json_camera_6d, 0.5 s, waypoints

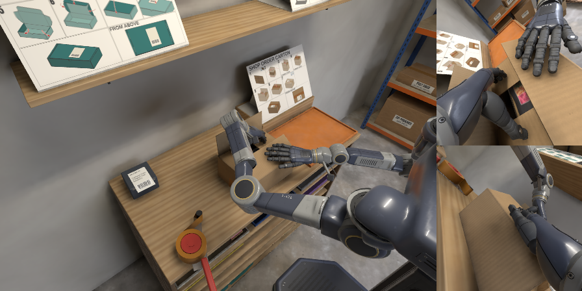R 266 89 1105, -62 40 67, -78 -37 -51, 30, tips 56 104 75, 26 144 97, 5 154 101, -18 147 95, -40 123 82. L 149 14 1121, 1 70 71, -78 45 -43, 96, tips 18 22 118, 21 -115 119, 4 -116 120, -12 -116 117, -28 -113 96. Base. Camera 932, 0 -71 -70
{"right": {"position": [0.266, 0.089, 1.105], "rotation": [-0.040, 0.839, -0.543, -0.780, -0.366, -0.507], "gripper": 0.030, "thumb": [0.056, 0.104, 0.075], "index": [0.026, 0.144, 0.097], "middle": [0.005, 0.154, 0.101], "ring": [-0.018, 0.147, 0.095], "little": [-0.040, 0.123, 0.082]}, "left": {"position": [0.149, 0.014, 1.121], "rotation": [0.621, 0.554, -0.554, -0.784, 0.447, -0.431], "gripper": 0.096, "thumb": [0.018, 0.022, 0.118], "index": [0.021, -0.115, 0.119], "middle": [0.004, -0.116, 0.120], "ring": [-0.012, -0.116, 0.117], "little": [-0.028, -0.113, 0.096]}, "base": [0.000, 0.000, 0.000]}

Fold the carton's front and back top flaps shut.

{"right": {"position": [0.284, 0.114, 1.099], "rotation": [-0.037, 0.567, -0.823, -0.941, -0.298, -0.163], "gripper": 0.029, "thumb": [0.057, 0.103, 0.075], "index": [0.026, 0.146, 0.095], "middle": [0.005, 0.152, 0.104], "ring": [-0.017, 0.144, 0.099], "little": [-0.040, 0.123, 0.085]}, "left": {"position": [0.148, 0.017, 1.123], "rotation": [0.621, 0.550, -0.558, -0.784, 0.445, -0.433], "gripper": 0.096, "thumb": [0.018, 0.021, 0.118], "index": [0.021, -0.115, 0.119], "middle": [0.004, -0.115, 0.120], "ring": [-0.012, -0.116, 0.117], "little": [-0.028, -0.113, 0.096]}, "base": [0.000, 0.000, 0.000]}
